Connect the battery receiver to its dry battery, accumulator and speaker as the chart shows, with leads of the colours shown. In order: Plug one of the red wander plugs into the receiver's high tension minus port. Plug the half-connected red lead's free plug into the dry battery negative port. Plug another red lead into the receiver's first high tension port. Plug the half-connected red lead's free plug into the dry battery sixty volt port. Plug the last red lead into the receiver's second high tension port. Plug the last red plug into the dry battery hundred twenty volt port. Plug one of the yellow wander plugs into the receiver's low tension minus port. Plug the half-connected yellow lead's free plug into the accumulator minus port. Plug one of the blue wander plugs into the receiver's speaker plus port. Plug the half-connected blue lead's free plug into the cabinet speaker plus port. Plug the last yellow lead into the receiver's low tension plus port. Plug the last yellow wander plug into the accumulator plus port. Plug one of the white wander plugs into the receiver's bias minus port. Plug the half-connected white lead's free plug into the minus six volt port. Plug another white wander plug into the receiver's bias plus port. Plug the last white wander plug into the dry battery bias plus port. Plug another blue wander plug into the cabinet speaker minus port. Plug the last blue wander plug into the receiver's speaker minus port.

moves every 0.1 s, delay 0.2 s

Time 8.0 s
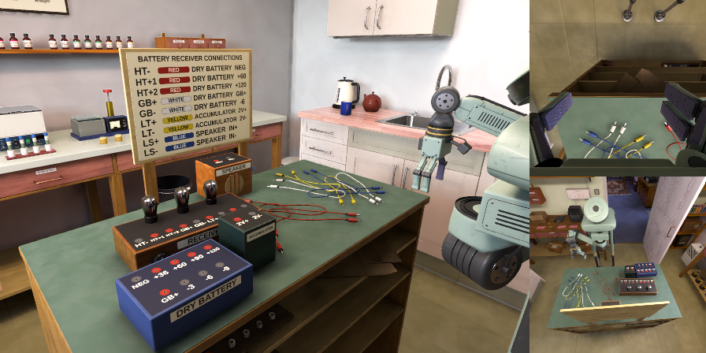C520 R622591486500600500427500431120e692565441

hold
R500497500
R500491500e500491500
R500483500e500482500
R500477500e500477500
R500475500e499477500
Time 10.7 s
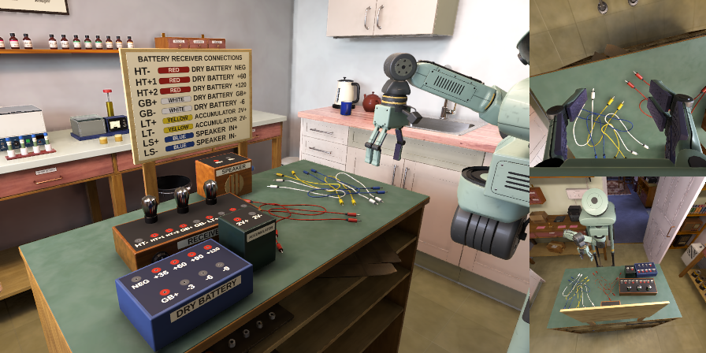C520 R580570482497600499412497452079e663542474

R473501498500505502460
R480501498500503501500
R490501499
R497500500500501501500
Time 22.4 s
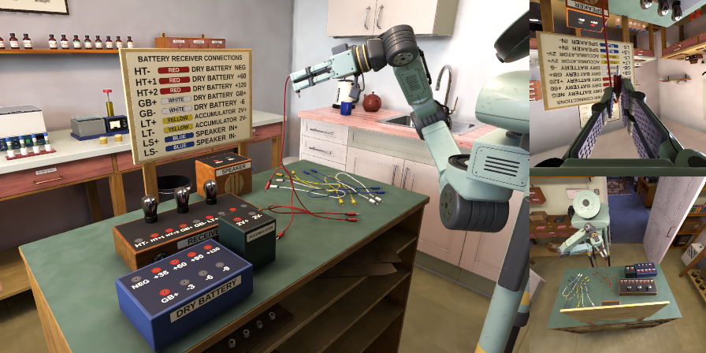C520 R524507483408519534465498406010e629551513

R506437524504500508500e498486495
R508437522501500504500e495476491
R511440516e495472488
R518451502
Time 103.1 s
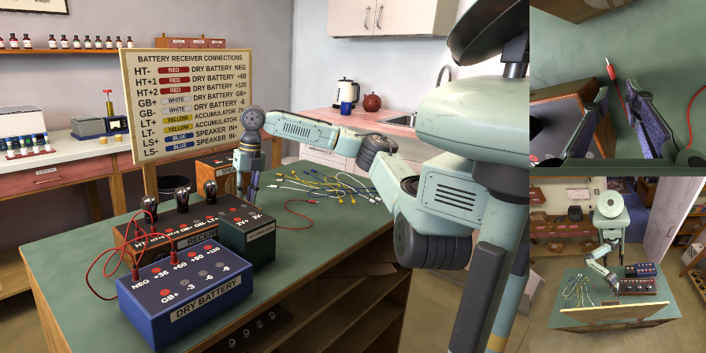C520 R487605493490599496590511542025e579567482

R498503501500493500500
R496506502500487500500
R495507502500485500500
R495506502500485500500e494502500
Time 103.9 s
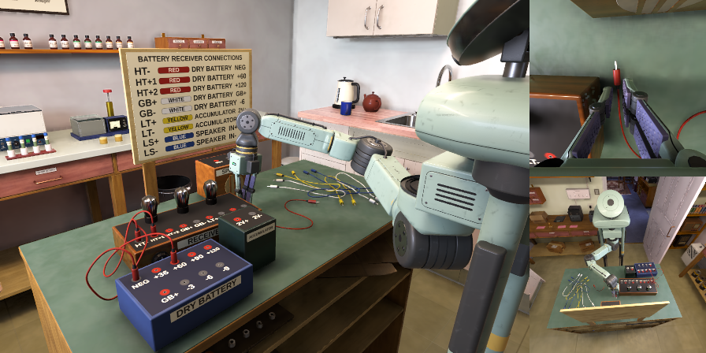C520 R484608494492599493573511568015e575570482

R500510500
R500506500
hold
hold
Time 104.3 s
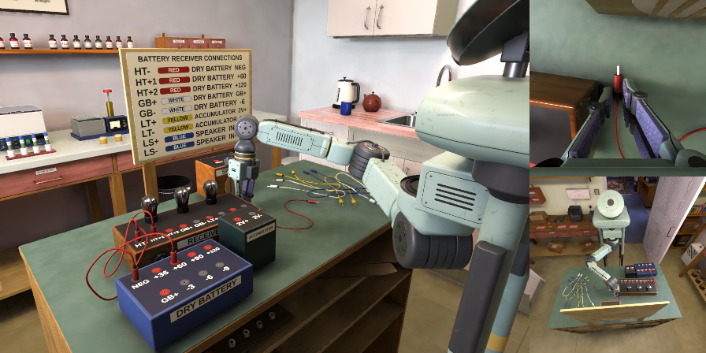C520 R484613494493599492569511571015e575572483

hold
R502501501503500498500
R503501502505500495500
R503501502505500495500
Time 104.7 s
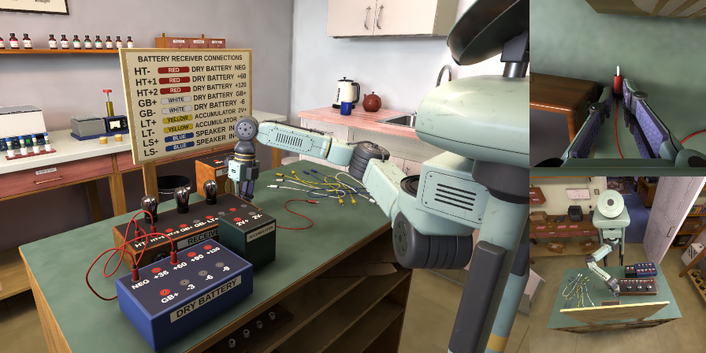C520 R484613495495600495569507572014e574572483

R501501502504500496500
hold
R501500501501500499500
hold
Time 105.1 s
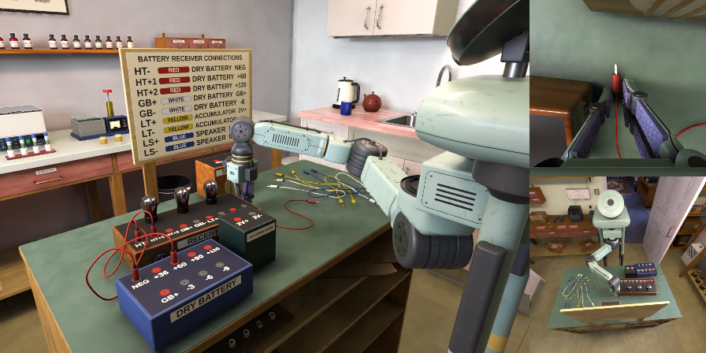C520 R484614495500600500570500572014e572570482

R500500500500500500485
Re502495499
hold
hold
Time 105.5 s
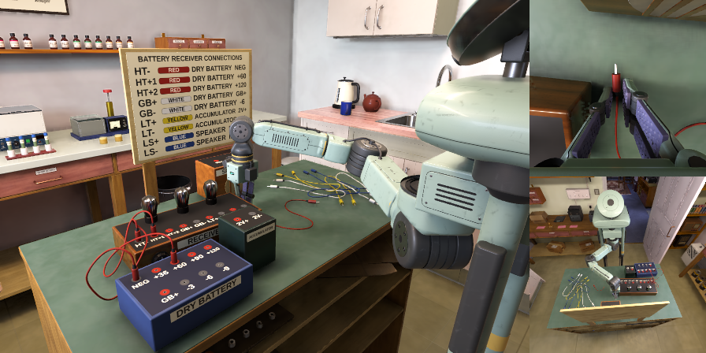C520 R485614495500600500570500572012e572569482

hold
hold
hold
hold
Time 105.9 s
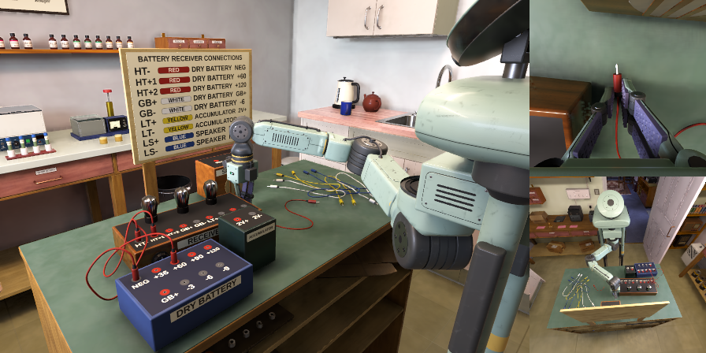C520 R485614495500600500570500572010e573568482

R500488500
R500474500500501500500
R500458499501504501500
R499451498502510502500e498474494
R494454492503521505500e501472493
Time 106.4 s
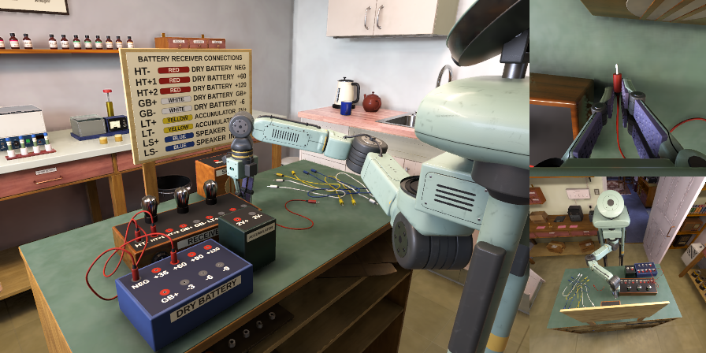C520 R485603495499600501572500570010e572564481

R488460486503531508500e501475493
R483466481502536510500
R481471478501536511500
R479473476501535512500e497482493
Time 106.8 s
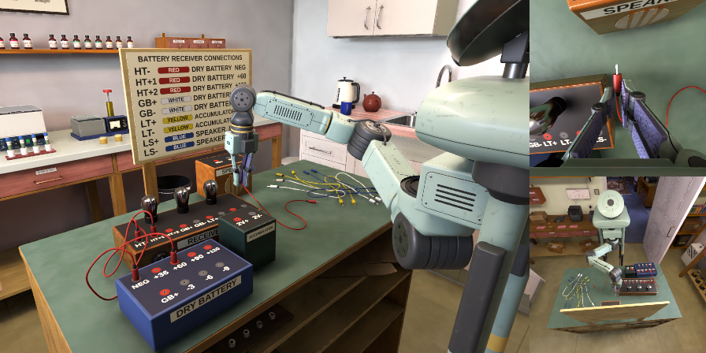C520 R480585490490599507594507535010e572553478

R478473475500536513500e495478491
R476478474498536513500
R474484471496536514500e486497497
R474490471496534515500e485502499
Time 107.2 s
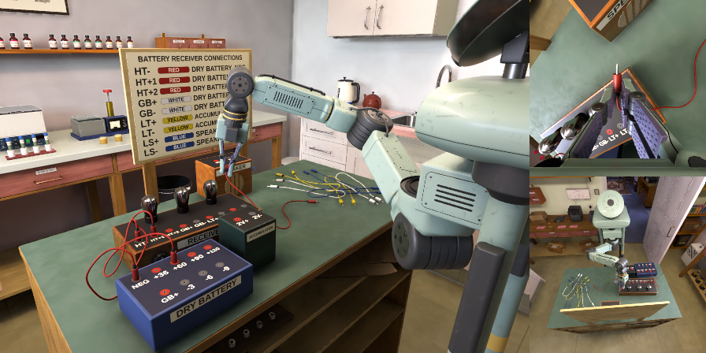C520 R470574479478596516595525481010e569545475

R473493470495534516500e482504499
R472494468493534517500e478506498
R471495468492533517500
R471495469492533518500e474505495
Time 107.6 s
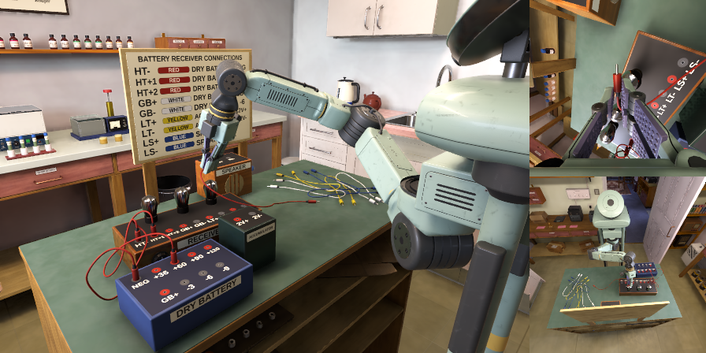C520 R460570467467592523571540441010e561546474

R472494469491532519500e472508495
R472495469489532520500
R472496469488531520500
R473497470488529520500
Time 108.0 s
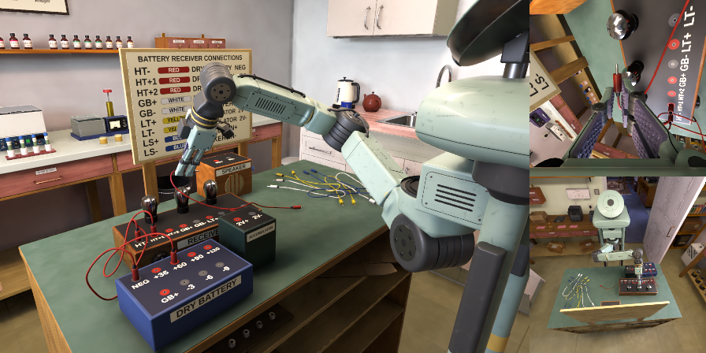C520 R447568453456585530522543412010e549548471

R475501472487528521500e479500490
R482513479486528522500e487507497
R491526486486526522507
R502536490488520518500
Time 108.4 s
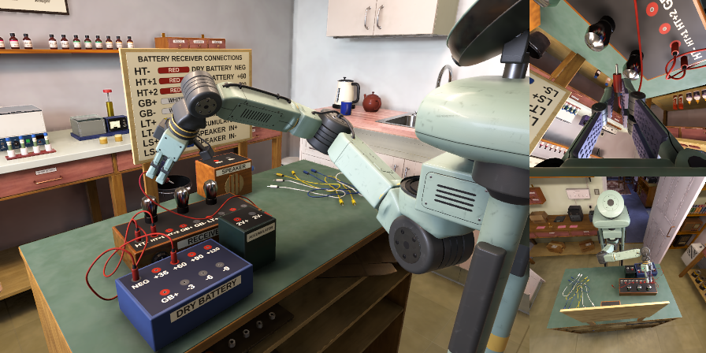C520 R436569440445574538465520409010e540549467

R510538492492512511500
R512532493495506505500e506515508
R511524493
R507513496
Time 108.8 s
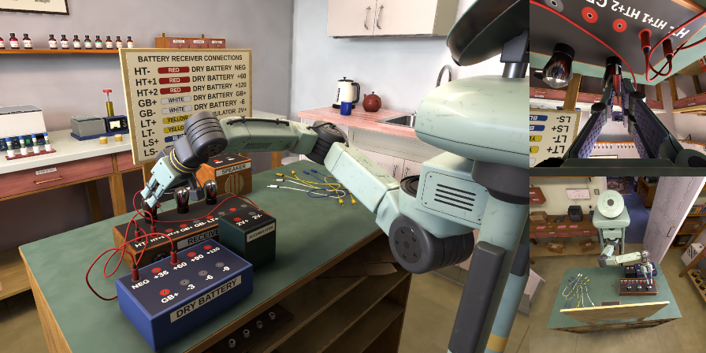C520 R438584436439568541444500417011e541558471

R502504499
R500500500500501500500
hold
hold
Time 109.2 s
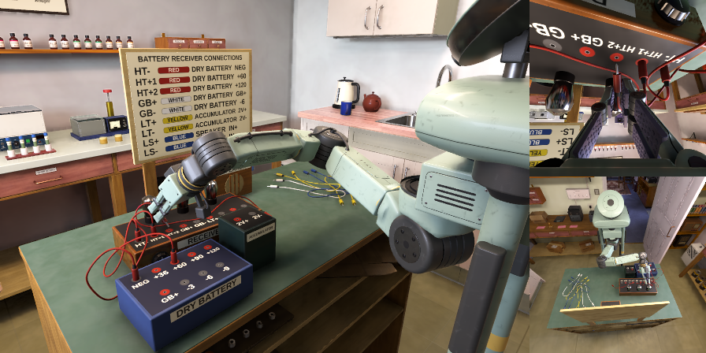C520 R440588435440569541444500417011e541559472

R500501500504499504500
R501502500507499509500
R502502499507500511500
R503501497506500509500
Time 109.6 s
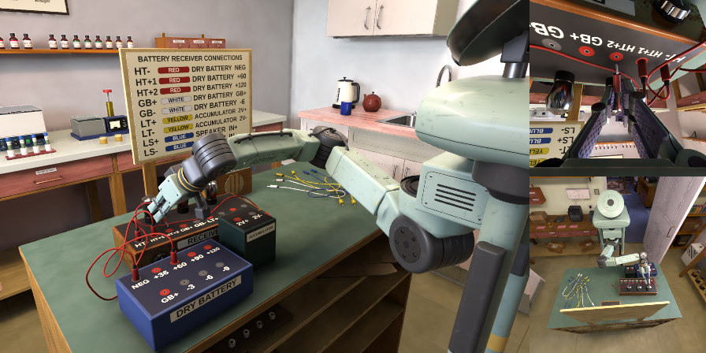C520 R440588435435562544444500417011e542560472

R503503498504500506500
R502504499
R502504499e501498500
R502503498
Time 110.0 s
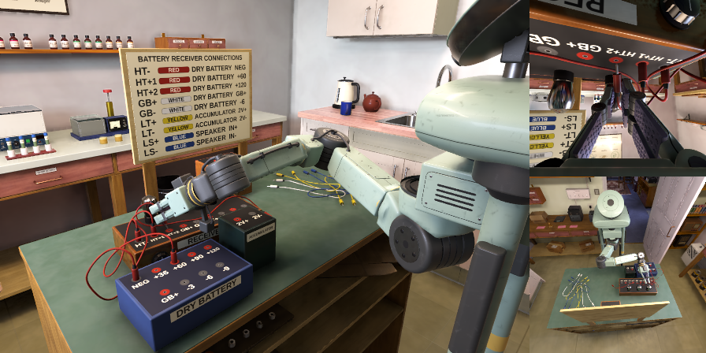C520 R441589434430553548444500417011e543561473

R502504499500500499500
R500502500
R499502500
hold
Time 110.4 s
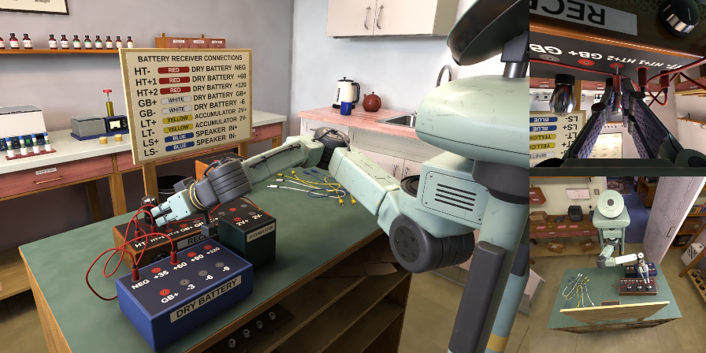C520 R442590433430553548444500417011e543560473

hold
hold
R502501499
R505500497499500499500
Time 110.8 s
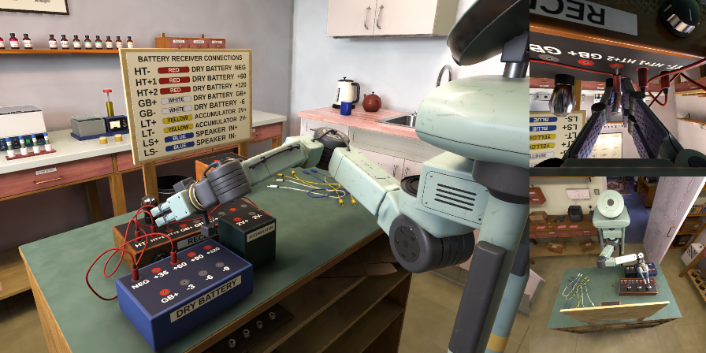C520 R442590434430553548444500417011e543560473

R506499497497500495500
R505500497494500491500
R503501498492500488500
R503501498491500486500
